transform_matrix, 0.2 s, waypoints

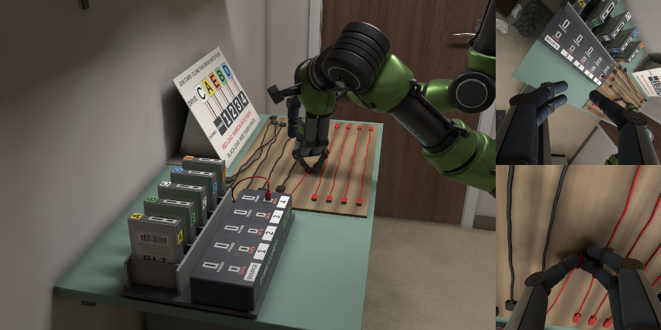R 523 -296 27, 0 0 -100, -93 -36 0, 4, tips 0 -6 145, 12 21 147, -12 9 147. L 466 224 324, 27 -27 -92, 52 -76 38, 32, tips 0 25 146, 12 -24 146, -12 -24 147. Base. Camera 315 1092 690, 24 -87 -43, -96 -26 -2
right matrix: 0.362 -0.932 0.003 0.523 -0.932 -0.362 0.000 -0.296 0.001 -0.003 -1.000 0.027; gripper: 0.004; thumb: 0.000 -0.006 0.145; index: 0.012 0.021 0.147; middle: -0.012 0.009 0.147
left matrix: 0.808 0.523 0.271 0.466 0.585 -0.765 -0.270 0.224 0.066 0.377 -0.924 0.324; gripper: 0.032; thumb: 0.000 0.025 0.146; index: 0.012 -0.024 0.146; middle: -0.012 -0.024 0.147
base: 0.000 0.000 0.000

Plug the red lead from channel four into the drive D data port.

right matrix: 0.362 -0.932 0.003 0.523 -0.932 -0.362 0.000 -0.295 0.001 -0.003 -1.000 0.026; gripper: 0.000; thumb: 0.000 0.005 0.139; middle: -0.012 -0.010 0.137
left index: 0.012 -0.024 0.147
